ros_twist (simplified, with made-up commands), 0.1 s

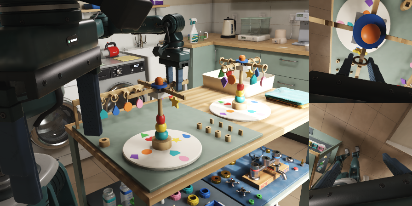R 339 -271 1237, 0 0 -100, 0 -100 0, 110. L 320 451 1089, 0 0 -100, -76 65 0, 37. Base. Camera 488 -490 1372, -23 91 -34, 97 23 -5

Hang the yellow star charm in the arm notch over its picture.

right_twist: {linear: {x: 0.000, y: 0.000, z: 0.000}, angular: {x: 0.00, y: 0.00, z: 0.00}}
right_gripper: {position: 0.110}
left_twist: {linear: {x: 0.000, y: 0.000, z: 0.000}, angular: {x: 0.00, y: 0.00, z: 0.00}}
left_gripper: {position: 0.048}
cmd_vel: {linear: {x: 0.000, y: 0.000}, angular: {z: 0.00}}
